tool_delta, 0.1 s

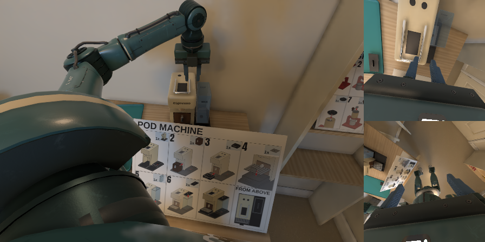R 335 -46 110, 0 100 0, 64 0 -77, 110. L 39 291 576, 5 97 23, 100 -4 -6, 30. Base. Head 50 41. Camera 585, 0 66 75, 100 0 0

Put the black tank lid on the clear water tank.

R500500500500500500500 L471456495500497500500
